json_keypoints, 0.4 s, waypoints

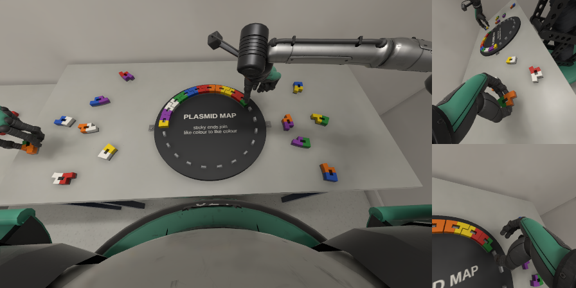R 464 -135 75, 0 0 -100, 76 -65 0, 47, tips 14 16 125, 24 78 126, 7 78 125, -10 40 66, -21 39 59. L 315 498 67, 1 0 -100, -31 95 0, 24, tips 15 -27 124, 23 -66 126, 6 -67 125, -10 -42 56, -22 -41 51. Base. Head -2 58. Camera 108 -1 444, 44 -2 -90, -4 -100 1
{"right": {"points": [463.6, -135.3, 195.0, 438.3, -112.8, 75.1, 489.1, -156.7, 74.9], "thumb": [14.5, 16.1, 124.5], "index": [24.1, 78.2, 125.8], "middle": [6.6, 78.2, 125.4], "ring": [-9.6, 40.0, 66.1], "little": [-21.1, 39.1, 59.4]}, "left": {"points": [314.5, 497.6, 186.6, 308.4, 519.0, 66.6, 322.1, 476.8, 66.6], "thumb": [14.9, -27.1, 124.2], "index": [23.3, -66.4, 125.5], "middle": [6.1, -66.6, 124.9], "ring": [-10.3, -41.8, 56.4], "little": [-21.8, -41.1, 51.1]}, "base": [0.0, 0.0, 0.000], "head": [-0.043, 1.017]}

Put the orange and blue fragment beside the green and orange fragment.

{"right": {"points": [421.9, -201.0, 201.9, 388.1, -199.8, 81.9, 455.6, -201.3, 81.9], "thumb": [14.6, 15.8, 124.5], "index": [24.1, 78.4, 125.8], "middle": [6.5, 78.3, 125.4], "little": [-20.9, 39.1, 59.4]}, "left": {"points": [340.5, 369.5, 198.9, 335.9, 383.1, 78.8, 345.4, 354.9, 78.9], "thumb": [16.9, -49.1, 117.1], "index": [21.8, -54.0, 122.1], "middle": [5.4, -55.4, 120.7], "ring": [-10.1, -43.7, 55.5], "little": [-21.7, -41.9, 51.2]}, "base": [-0.1, -0.1, 0.000]}
